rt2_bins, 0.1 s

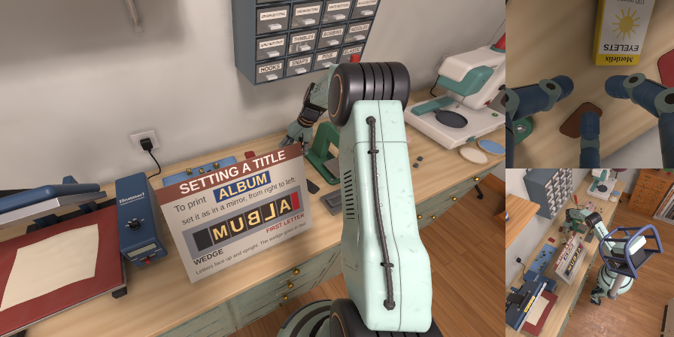R 577 -235 949, 15 19 -97, 89 41 21, 31, tips 0 -24 146, 20 12 146, -20 12 146. Base. Head -25 47. Camera 41 176 1570, 61 -29 -74, -42 -91 0

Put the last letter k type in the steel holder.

0 139 149 127 121 119 128 198 128 128 128 128 128 128 128 128 128 128 128 128 128 128
